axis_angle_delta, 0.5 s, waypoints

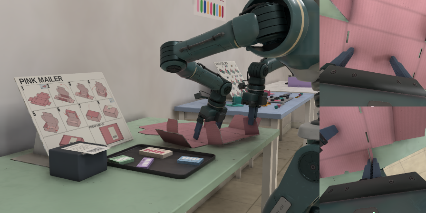R 329 -122 62, 10 0 -99, -1 -100 0, 3. L 439 29 17, 36 0 -93, 0 -100 0, 106. Base. Camera -505 1108 326, 74 -66 -14, -66 -75 -1

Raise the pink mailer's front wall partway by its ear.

right position: 5.4 0.2 0.6; rotation: 0.01 1.00 -0.01 16.1; gripper: 1.8
left position: -0.1 0.1 -1.4; rotation: -0.11 0.82 -0.56 1.1; gripper: 10.6
base: 0.0 0.0 0.0
